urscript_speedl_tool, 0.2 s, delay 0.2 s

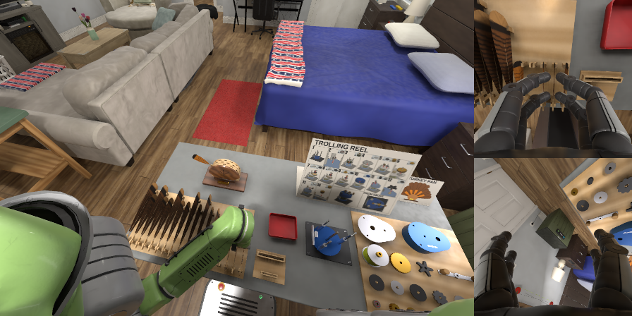R 773 539 -87, 64 77 -2, -50 44 75, 126, tips 18 -74 147, 18 74 147, -18 74 147, -18 -74 147. L 0 705 172, 1 99 11, 98 1 -21, 7, tips 19 11 147, 18 -12 146, -18 -12 146, -18 12 147. Base. Head 12 52. Camera 815, 0 79 62, 100 0 0

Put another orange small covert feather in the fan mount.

speedl(in_tool([0.000, 0.000, 0.000, 0.00, 0.00, 0.00]), a=5) # right
rq_move(0) # right
set_thumb([0.000, 0.000, 0.000]) # right
set_index([0.000, 0.000, 0.000]) # right
set_middle([0.000, 0.000, 0.000]) # right
set_ring([0.000, 0.000, 0.000]) # right
speedl(in_tool([0.003, -0.002, 0.056, 0.00, 0.00, 0.00]), a=5) # left
rq_move(241) # left
set_thumb([0.000, 0.000, 0.000]) # left
set_index([0.000, 0.000, 0.000]) # left
set_middle([0.000, 0.000, 0.000]) # left
set_ring([0.000, 0.000, 0.000]) # left
set_base([0.000, 0.000, 0.00])
set_head([0.00, 0.00])
